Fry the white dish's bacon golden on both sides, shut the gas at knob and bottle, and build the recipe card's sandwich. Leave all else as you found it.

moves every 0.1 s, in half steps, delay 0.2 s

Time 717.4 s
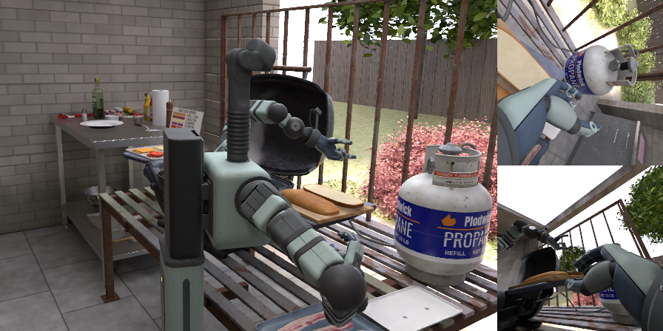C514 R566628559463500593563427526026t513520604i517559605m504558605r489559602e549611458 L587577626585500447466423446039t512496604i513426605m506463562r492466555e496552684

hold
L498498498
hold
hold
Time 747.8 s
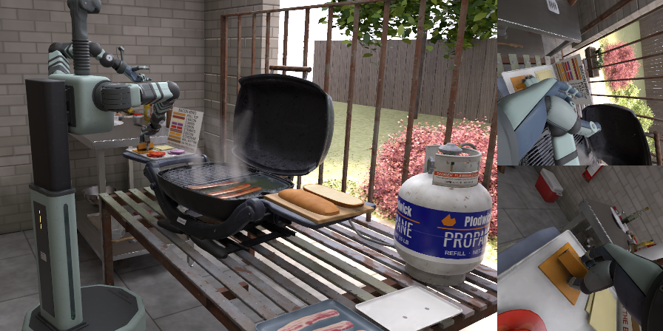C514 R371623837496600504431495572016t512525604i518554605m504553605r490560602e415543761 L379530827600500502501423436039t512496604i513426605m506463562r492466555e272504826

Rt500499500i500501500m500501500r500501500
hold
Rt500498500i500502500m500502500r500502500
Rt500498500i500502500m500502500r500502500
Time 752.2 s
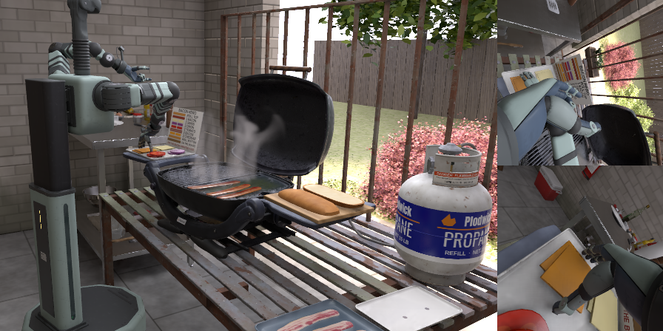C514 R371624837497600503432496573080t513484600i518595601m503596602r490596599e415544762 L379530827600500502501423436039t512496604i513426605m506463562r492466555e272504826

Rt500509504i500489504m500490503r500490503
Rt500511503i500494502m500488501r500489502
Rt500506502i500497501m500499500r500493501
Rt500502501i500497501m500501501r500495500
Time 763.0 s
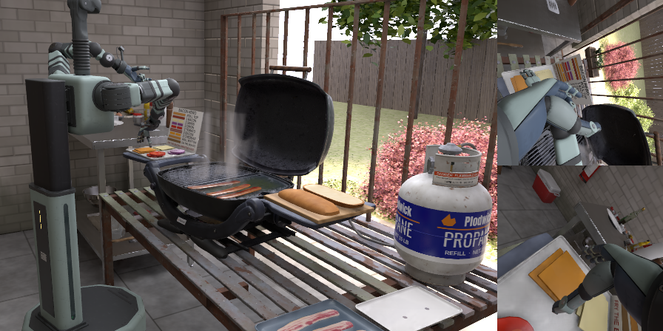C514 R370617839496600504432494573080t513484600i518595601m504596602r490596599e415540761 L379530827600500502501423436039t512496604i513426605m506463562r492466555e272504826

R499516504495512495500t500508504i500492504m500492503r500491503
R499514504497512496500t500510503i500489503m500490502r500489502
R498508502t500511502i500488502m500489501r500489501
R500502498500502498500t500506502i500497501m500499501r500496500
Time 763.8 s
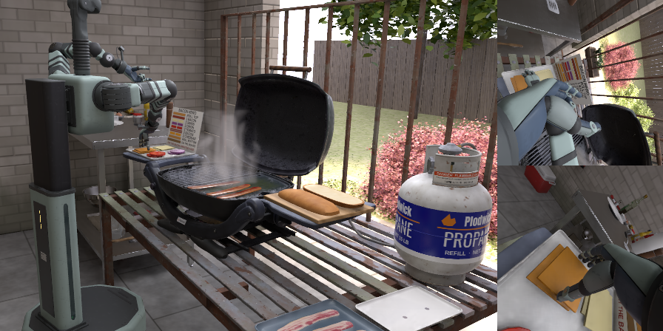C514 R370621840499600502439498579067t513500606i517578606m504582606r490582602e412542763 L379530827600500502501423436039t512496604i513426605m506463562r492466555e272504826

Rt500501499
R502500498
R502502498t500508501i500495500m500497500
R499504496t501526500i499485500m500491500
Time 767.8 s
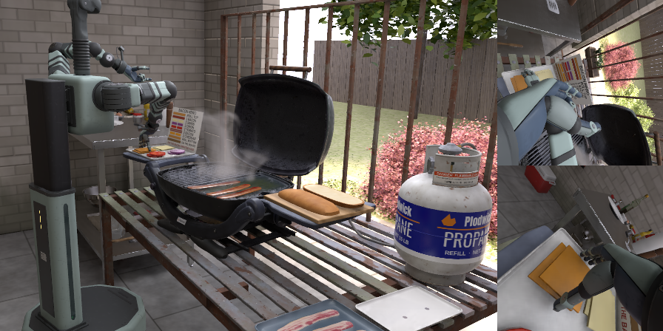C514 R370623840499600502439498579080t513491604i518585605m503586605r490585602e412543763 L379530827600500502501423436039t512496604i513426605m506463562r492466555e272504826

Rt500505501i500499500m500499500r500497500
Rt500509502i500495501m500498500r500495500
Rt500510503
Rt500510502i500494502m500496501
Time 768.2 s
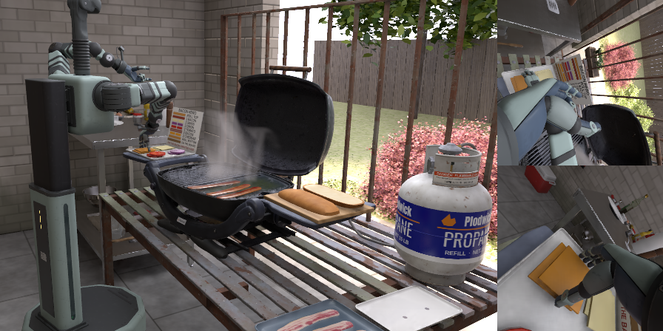C514 R370622840499600502439498579079t512493604i518585605m503585605r490581602e412543763 L379530827600500502501423436039t512496604i513426605m506463562r492466555e272504826

Rt500509502m500497501r500498500
Ri500496501
Rr500499500
R499498496
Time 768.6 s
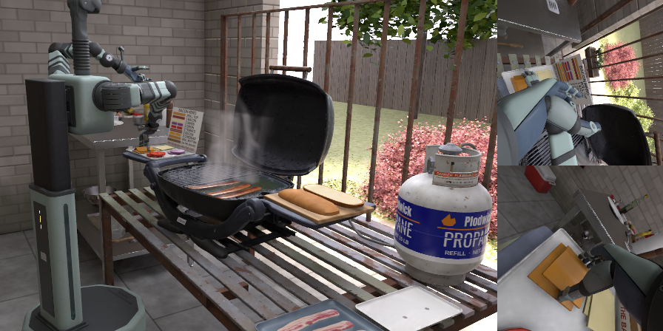C514 R370622840499600502439498579071t512499606i518582606m503583606r490579602e412543763 L379530827600500502501423436039t512496604i513426605m506463562r492466555e272504826

hold
Rt501503500
hold
hold
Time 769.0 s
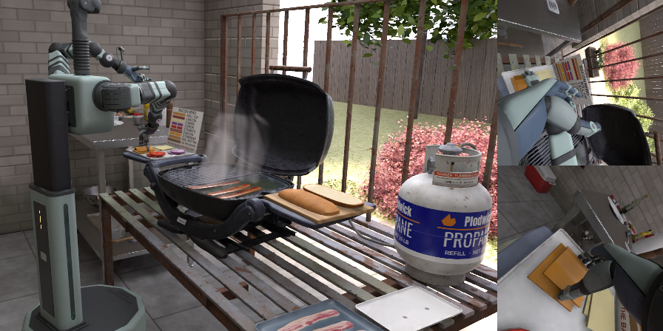C514 R370622840499600502439498579069t512501606i518582606m503583606r490579602e412543763 L379530827600500502501423436039t512496604i513426605m506463562r492466555e272504826

hold
Rm500499500
Rt500502500i500497500
hold
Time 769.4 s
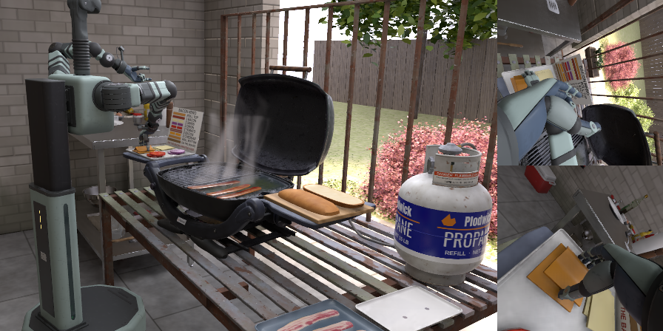C514 R370622840499600502439498579068t513501606i518581606m503582606r490579602e412543763 L379530827600500502501423436039t512496604i513426605m506463562r492466555e272504826

R502496498r500499500
Rt500503500i500497500m500499500
hold
R499496496m500499500r500499500
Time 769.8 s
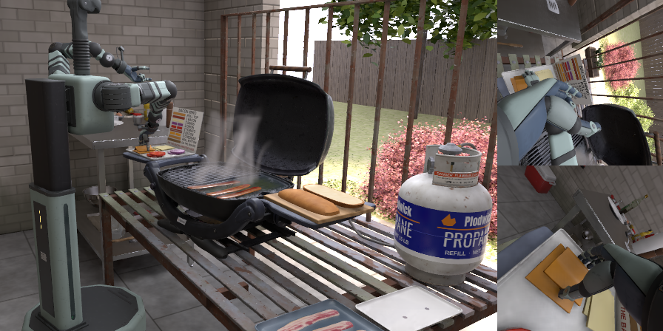C514 R370622840499600502439498579065t513503606i518579606m503581606r490578602e412543763 L379530827600500502501423436039t512496604i513426605m506463562r492466555e272504826

Rt500503500i500498500m500498500r500498500
R500496498i500498500
Rt500503500i500498500m500498500r500499500
Rt500504500i500497500m500498500
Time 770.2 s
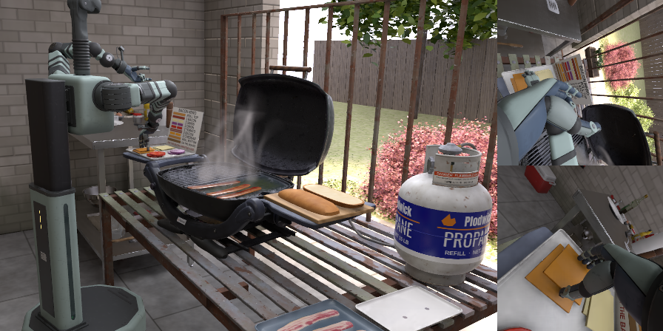C514 R370621840499600502439498579061t513505605i518577606m503580606r490576602e412542763 L379530827600500502501423436039t512496604i513426605m506463562r492466555e272504826

Rt500506499i500496500m500497499
Ri500496500
Rt500505500i500496500m500496500
Rt500492499i500503499m500500501r500501500
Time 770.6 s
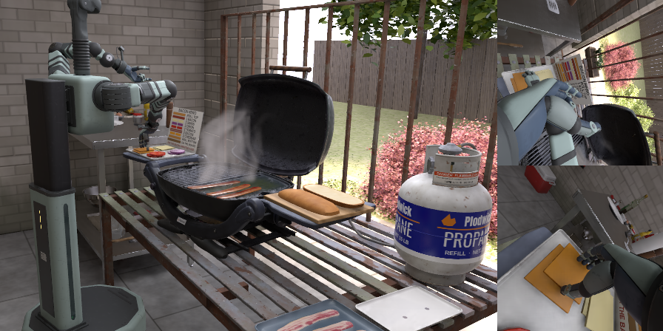C514 R370621840499600502439498579051t513511605i518573606m504577605r490576602e412542763 L379530827600500502501423436039t512496604i513426605m506463562r492466555e272504826

R499494496t500487500i500508500m500504501r500504500
R499490496t500484500i500511500m500508500r500508500
R502486498t500486499i500511500m500510499r500510500
R502486498t500489498i500510498m500511499r500509500
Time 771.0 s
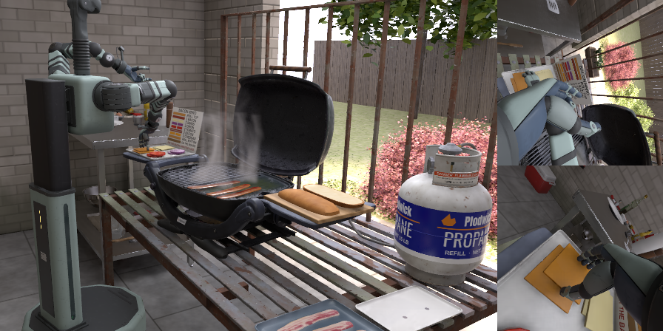C514 R370621840499600502439498579067t512500605i518580606m503579606r490580602e412542763 L379530827600500502501423436039t512496604i513426605m506463562r492466555e272504826

R499486496t500490497i500509497m500511498r500510498
R499486496t500493497i500506497
R500488498
R502490498
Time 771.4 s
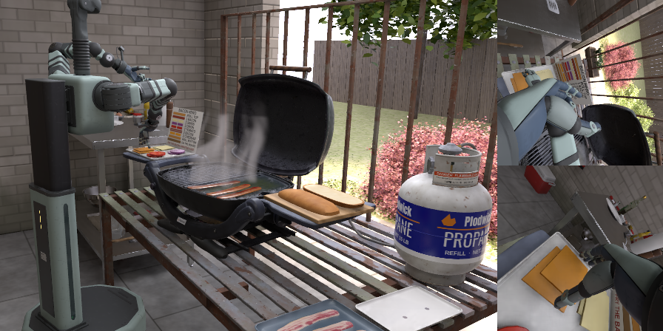C514 R370618840499600502438498579080t513487602i518588605m503592604r490592601e412540763 L379530827600500502501423436039t512496604i513426605m506463562r492466555e272504826

hold
hold
R499498496
hold
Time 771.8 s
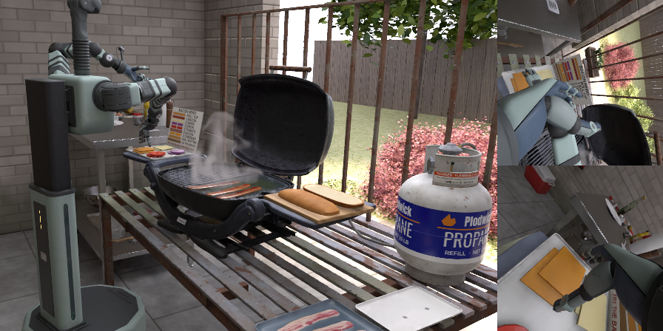C514 R370617840499600502438498579080t512486601i518589604m503593604r490593600e412539763 L379530827600500502501423436039t512496604i513426605m506463562r492466555e272504826

hold
hold
R494508499495498497500t500502501i500501500m500499500r500498501
R488518500493498495500t500507502i500496501m500497500
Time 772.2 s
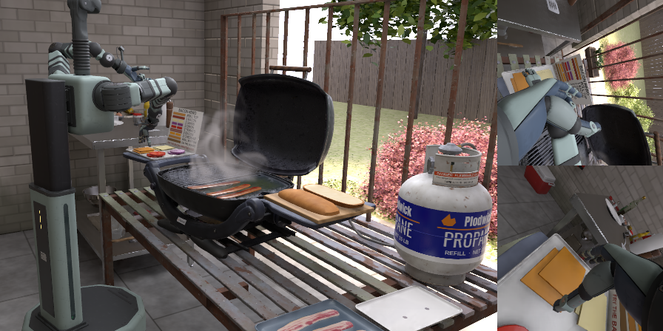C514 R370617840499600502439498579080t512486601i518589604m503593604r490593600e412539763 L379530827600500502501423436039t512496604i513426605m506463562r492466555e272504826

R488520498493498497500t500501501i500501500m500498501r500500501
R495516497t500504501i500498500m500499500r500499501
R501508496t500499500i500503499m500499501
hold
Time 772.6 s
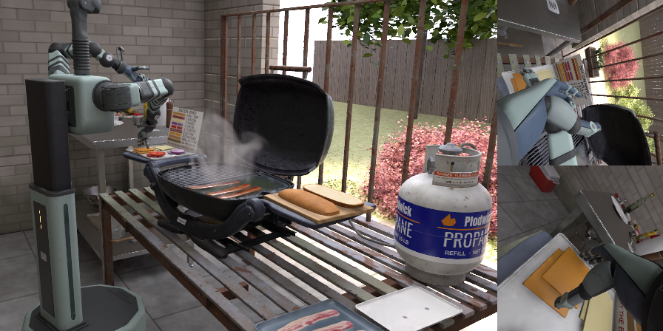C514 R368621841502600497438503578080t512489603i518588604m503591604r490592601e408541765 L379530827600500502501423436039t512496604i513426605m506463562r492466555e272504826

hold
hold
hold
hold
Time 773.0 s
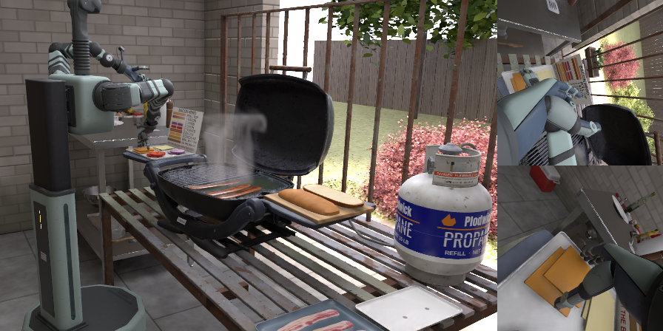C514 R368621840502600497438503578080t512489603i518590604m503590605r490591602e408541765 L379530827600500502501423436039t512496604i513426605m506463562r492466555e272504826

R499500496
hold
R501500496
R502500498
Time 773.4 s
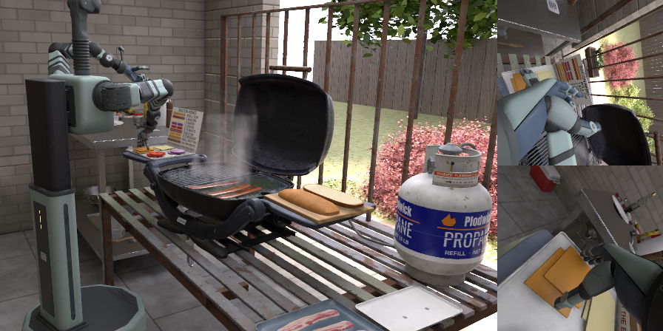C514 R368621840502600497438503578080t512489603i518590604m503590605r490591602e408541765 L379530827600500502501423436039t512496604i513426605m506463562r492466555e272504826

R500502498
R499502496
R503500493
hold
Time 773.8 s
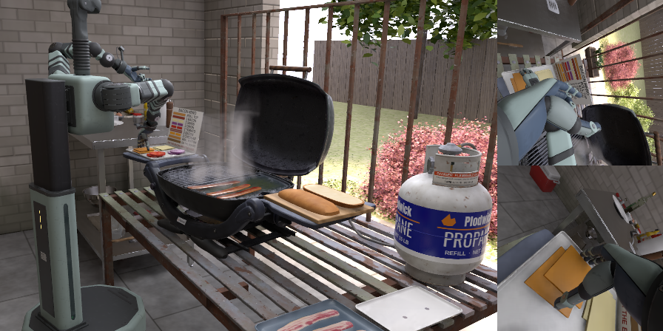C514 R368622840502600497437503578080t512489603i518590604m503590605r490591602e408542765 L379530827600500502501423436039t512496604i513426605m506463562r492466555e272504826

R503500493
R503500491
R503500491
R505500495
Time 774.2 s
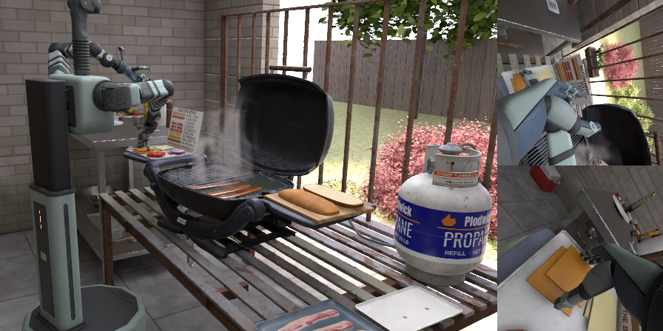C514 R369622839502600497437503578080t512489603i518590604m503591605r490591602e409541765 L379530827600500502501423436039t512496604i513426605m506463562r492466555e272504826

R503500495
hold
hold
hold
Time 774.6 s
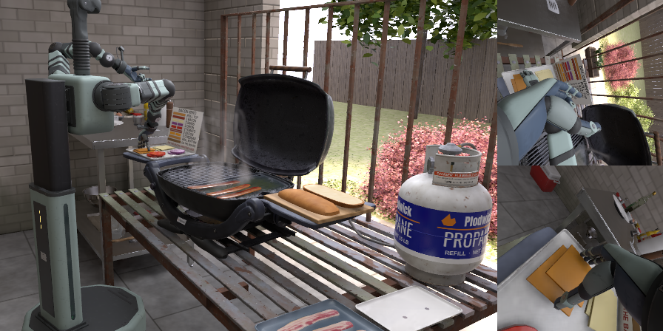C514 R369623839502600497438503578080t512489603i518590604m503591605r490591602e409541765 L379530827600500502501423436039t512496604i513426605m506463562r492466555e272504826

R498498498
R496496501
R494496503
R496498503
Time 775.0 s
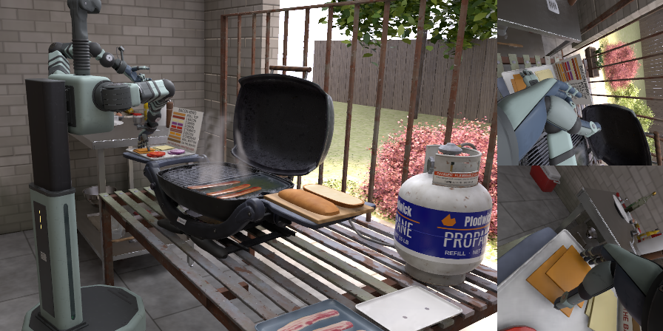C514 R369622840502600497437503578080t512489603i518590604m503590605r490591602e409541765 L379530827600500502501423436039t512496604i513426605m506463562r492466555e272504826

hold
hold
R503498493
R506498489
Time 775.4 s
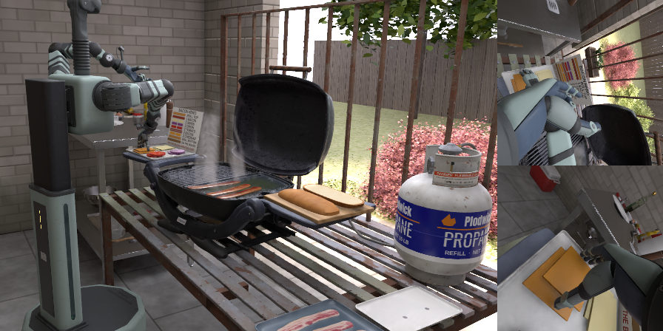C514 R368622840502600497437503578080t512489603i518590604m503590605r490591602e408542765 L379530827600500502501423436039t512496604i513426605m506463562r492466555e272504826

R508498488
R508498488
R506498489
R506498489
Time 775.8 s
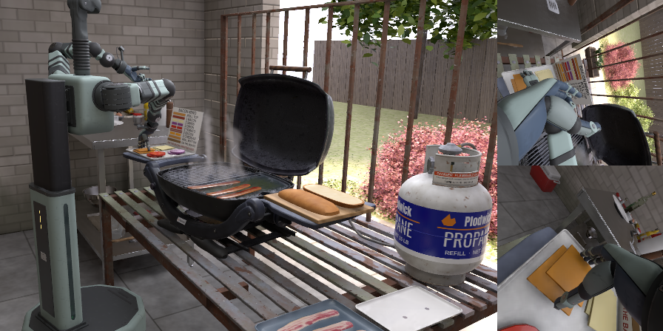C514 R370622838502600497437503578080t512489603i518590604m503590605r490591602e410541764 L379530827600500502501423436039t512496604i513426605m506463562r492466555e272504826

R508498488
R508498487
hold
hold
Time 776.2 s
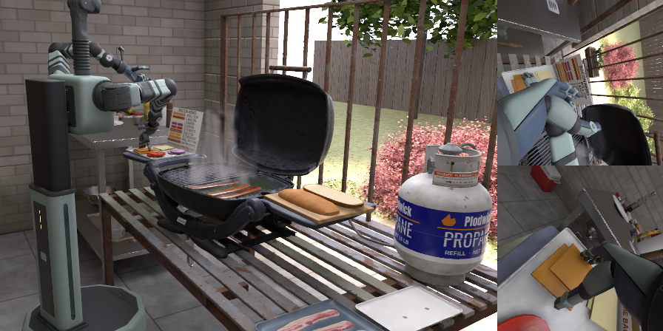C514 R371622836502600497438503578080t512489603i518590604m503591605r490591602e412540763 L379530827600500502501423436039t512496604i513426605m506463562r492466555e272504826

hold
R500496498
R500492498
R496492503
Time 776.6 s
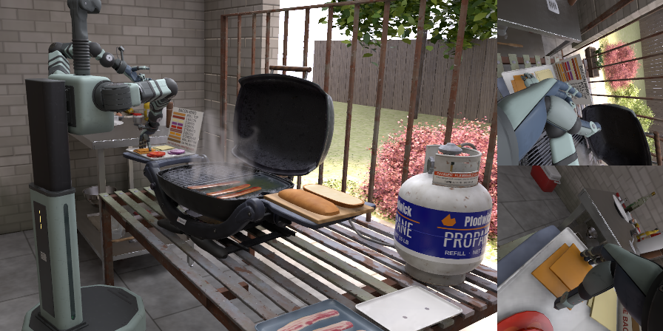C514 R371622836502600497438503578080t512489603i518590604m503591605r490591602e413540763 L379530827600500502501423436039t512496604i513426605m506463562r492466555e272504826

R493494507
R489498508
R489502508
R494508503
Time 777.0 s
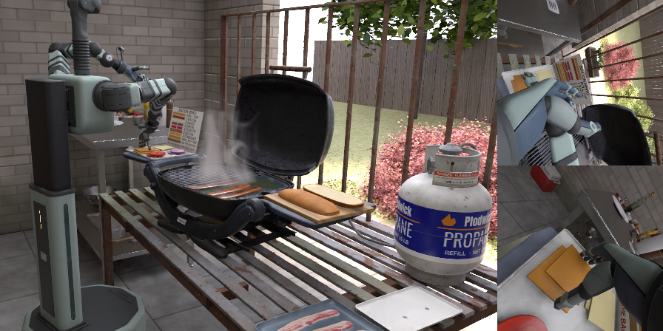C514 R370621838502600497437503578080t512489603i518590604m503590605r490591602e411540764 L379530827600500502501423436039t512496604i513426605m506463562r492466555e272504826

R500512500
R502508498
hold
R499500496
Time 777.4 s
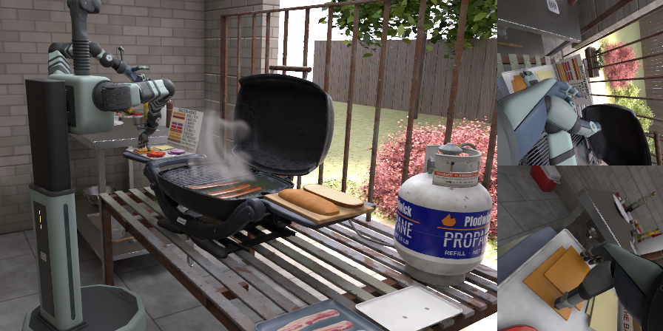C514 R369623839502600497437503578080t512489603i518590604m503591605r490591602e409541765 L379530827600500502501423436039t512496604i513426605m506463562r492466555e272504826

hold
hold
hold
hold
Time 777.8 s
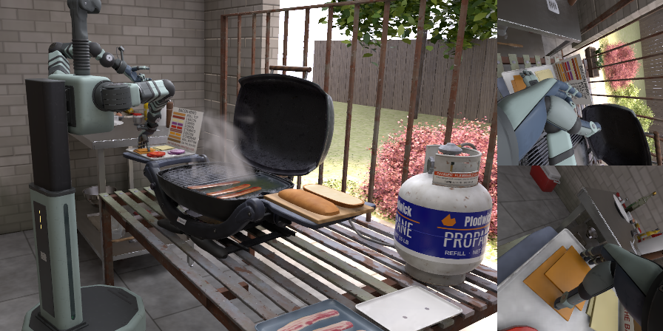C514 R369623839502600497438503578080t512489603i518590604m503591605r490591602e409542765 L379530827600500502501423436039t512496604i513426605m506463562r492466555e272504826

hold
R501500496
hold
hold
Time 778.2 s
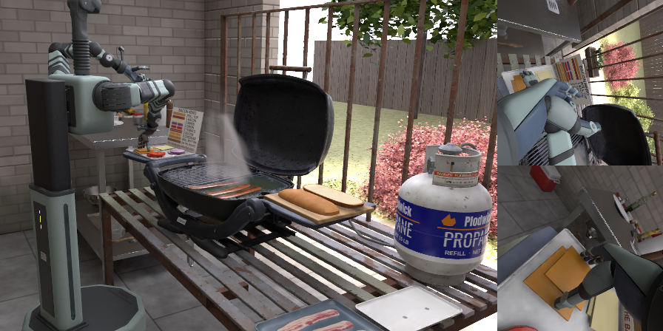C514 R369623839501600497438503578080t512489603i518590604m503591605r490591602e409542765 L379530827600500502501423436039t512496604i513426605m506463562r492466555e272504826

R503500493
R507500491
R506500489
R506500489
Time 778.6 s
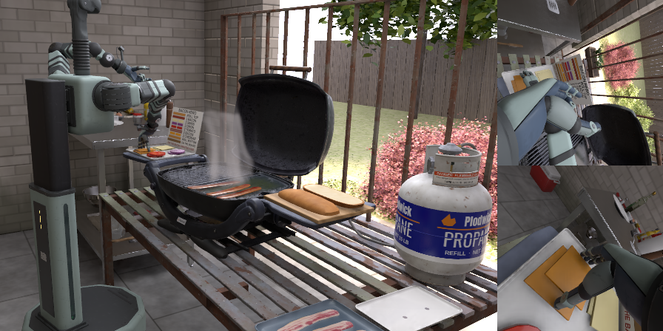C514 R370623838501600497437503578080t512489603i518591604m503591604r490591602e410541764 L379530827600500502501423436039t512496604i513426605m506463562r492466555e272504826

R506500489m500499501
R506500489500500498500
R506500489i500499501
R507500491
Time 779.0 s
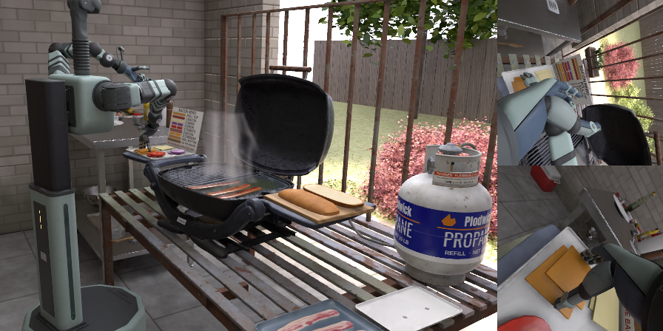C514 R371623836502600498437503578080t512489603i518591603m503592605r490591602e412541763 L379530827600500502501423436039t512496604i513426605m506463562r492466555e272504826

R505500493i500498501m500497501
hold
hold
R502500498i500497501r500498500
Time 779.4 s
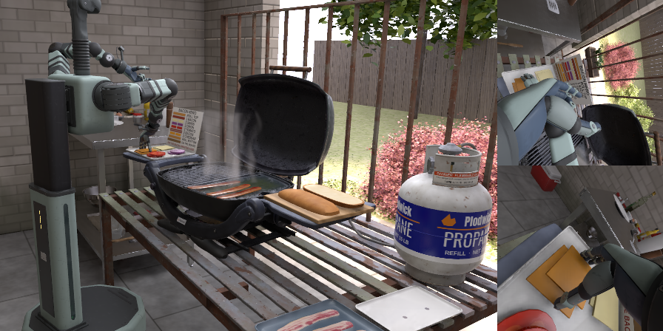C514 R372623836502600498437503578080t512489603i518590604m503592605r490591602e413540763 L379530827600500502501423436039t512496604i513426605m506463562r492466555e272504826

R500498498t500504501i500494501r500495500
R498498500t500507502i500494502m500498500
R498498502t500508502i500497501r500494500
R496498503t500506501i500496501r500495500
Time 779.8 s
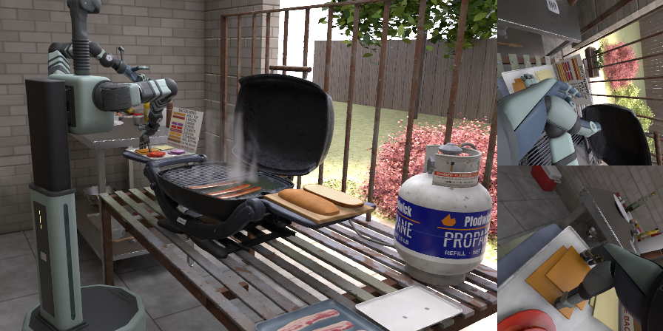C514 R372623836502600497438503578080t512493604i518586605m503590605r490586602e412540763 L379530827600500502501423436039t512496604i513426605m506463562r492466555e272504826

Ri500498500m500499500
R496498501t500506501i500496501m500498500
R496498501t500507501i500496501
Rt500508501i500495501m500497500
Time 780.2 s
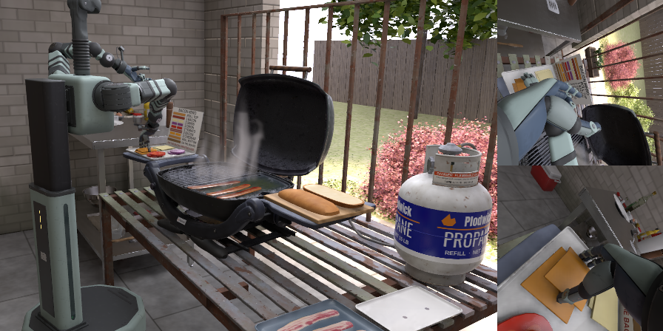C514 R371623837502600497438504578076t512498605i518584605m503589605r490582602e411540763 L379530827600500502501423436039t512496604i513426605m506463562r492466555e272504826

Rt501505501i500495501r500499500
Rt500504500m500497500r500498500
Rt500503500i500497500
hold
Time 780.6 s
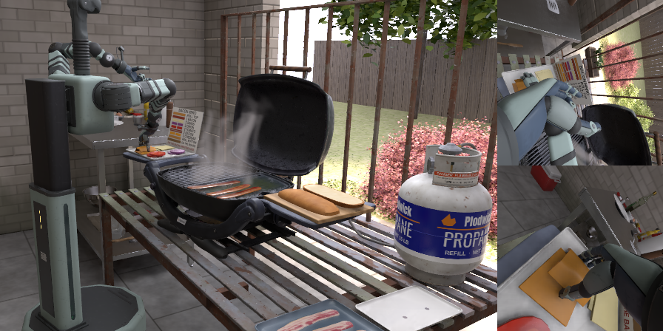C514 R371623837502600497438504578067t513503605i518580606m503586605r490581602e411540764 L379529827600500502501423436039t512496604i513426605m506463562r492466555e272504826

Rt500503500i500498500m500499501r500498500
R502496498i500498500m500498501r500497500
Rt500503500m500498500
Rt500501500
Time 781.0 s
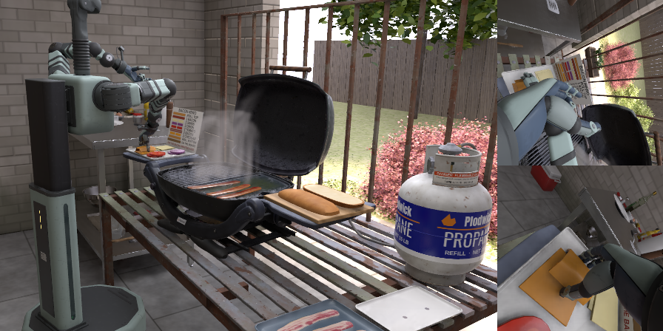C514 R371623837502600497438504578063t512505605i518578606m503585606r490579602e411540764 L379530827600500502501423436039t512496604i513426605m506463562r492466555e272504826

R499496496t500499500
Rr499499500
R500496498t500495500i500502500r499504500
Rt500495499
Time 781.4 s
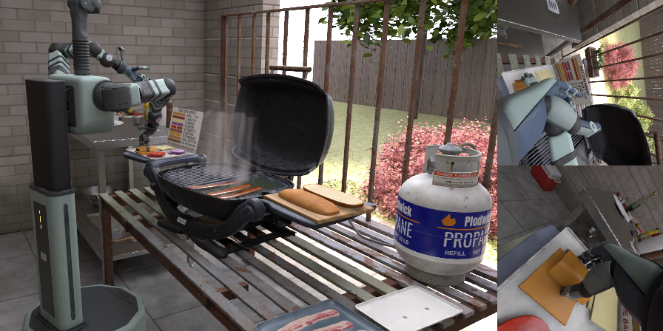C514 R371622837502600497438504578062t512505605i518577606m503583605r490577602e411540764 L379530827600500502501423436039t512496604i513426605m506463562r492466555e272504826

hold
Rt500499500
Rt500507500i500496500m500499500r500495500
hold
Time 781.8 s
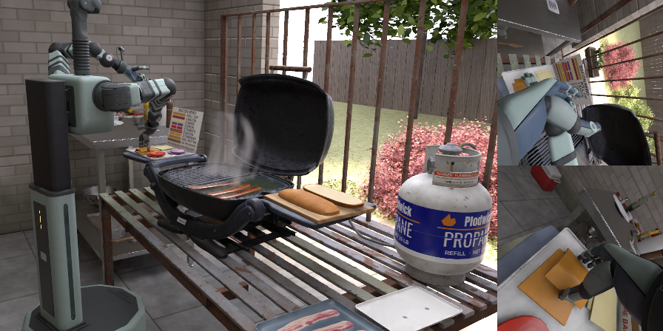C514 R371622837502600497438504578068t512500605i518580606m503583605r489581602e411540764 L379530827600500502501423436039t512496604i513426605m506463562r492466555e272504826

R500498498t501508500
R498500500i500496500m500499500
R498500500498500500500t500505500i500495500m500498500r500498500
R498500498498500498500m500497500r500498500
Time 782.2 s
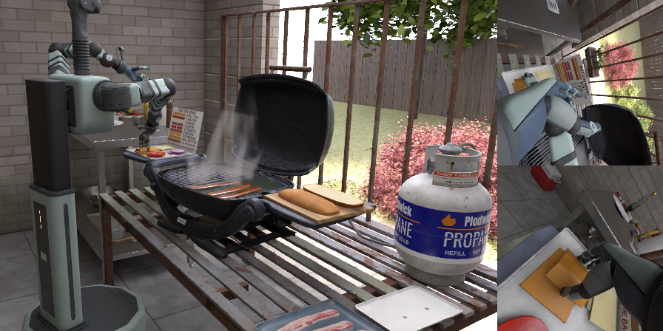C514 R370622838502600497438504578060t513506605i518576606m504582605r489576602e411540764 L379529827600500502501423436039t512496604i513426605m506463562r492466555e272504826

R498498498t500505500i500496500r500497500
R498498500t500505500i500496500m500497500r500497500
Rt500505500i500495500
Rm500497500r500497500
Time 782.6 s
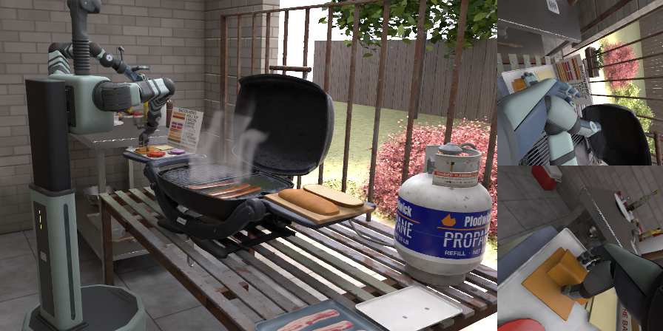C514 R370622838503600496438505578054t512510605i518573606m504579605r489573602e409540765 L379530827600500502501423436039t512496604i513426605m506463562r492466555e272504826

Rt500502500r500497500
Rm500498500r500497500
Rr500497500
Ri500497500m500498500
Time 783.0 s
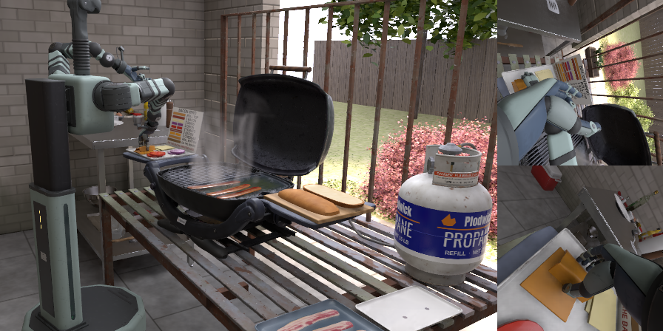C514 R370622838503600496438505578050t512511605i518572606m504576605r489570602e409540765 L379530827600500502501423436039t512496604i513426605m506463562r492466555e272504826

R500498498t500504500i500496500
hold
R498498498t500505499i500496499m500498500r500499500
R498498498500500502500t500505499i500495499m500497500r500498500
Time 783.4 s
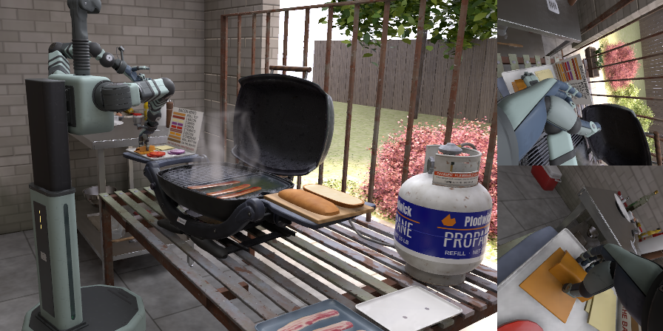C514 R370622838503600496438505578046t512513605i518569606m504575605r489568602e409540765 L379530827600500502501423436039t512496604i513426605m506463562r492466555e272504826

R498498498502500502500m500497500r500497500
Rt500504500i500496500m500497500r500497500
R498496500502500502500i500496500m500497500r500497500
Rr500497500
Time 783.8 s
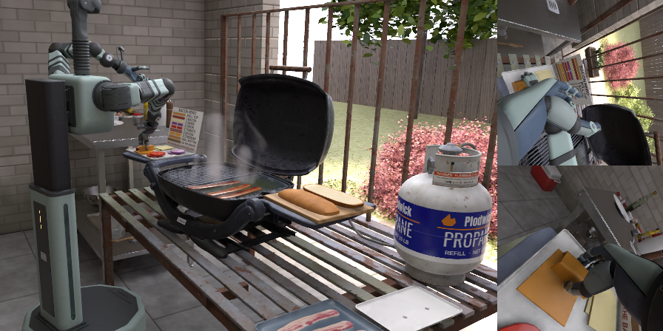C514 R369622839502600497438504578038t512517604i518565605m504571605r489565602e409540765 L379530827600500502501423436039t512496604i513426605m506463562r492466555e272504826

R500498498t500501500m500498500r500497500
Rm500498500r500497500
hold
hold
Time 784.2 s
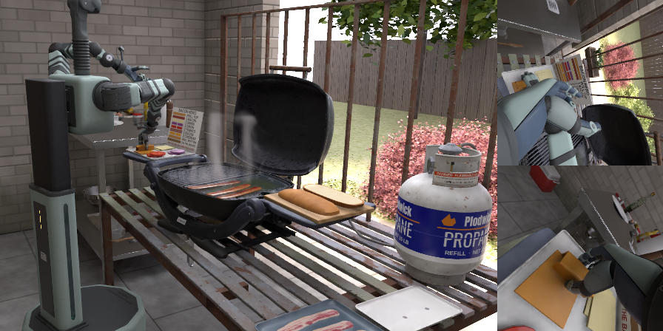C514 R369622839502600498438503578036t512518604i518563605m504569605r489563602e409540765 L379530827600500502501423436039t512496604i513426605m506463562r492466555e272504826

Rt501504499i500498500m500498500
Rt501505499i500497500
Rt500505499m500498500
Rt500504500i500497500
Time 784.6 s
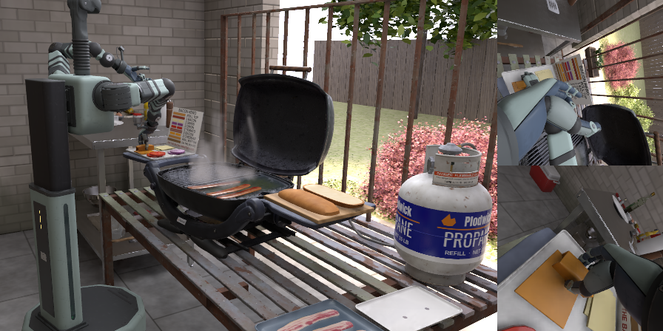C514 R369622839502600498438503578031t513520604i518562605m504567605r489562602e409540765 L379530827600500502501423436039t512496604i513426605m506463562r492466555e272504826

Ri500497500m500498500
Rt500503500i500497500
Rt500502500m500498500
Rt500501500
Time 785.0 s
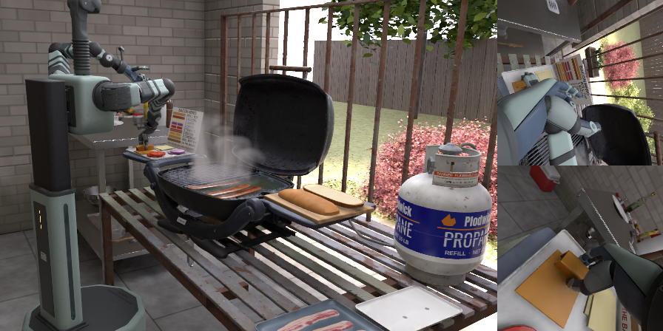C514 R369622839502600498438503578027t513523604i518560605m504565605r489561602e409540765 L379530827600500502501423436039t512496604i513426605m506463562r492466555e272504826

hold
Rm500499500
Rt500499500
Rt500499500
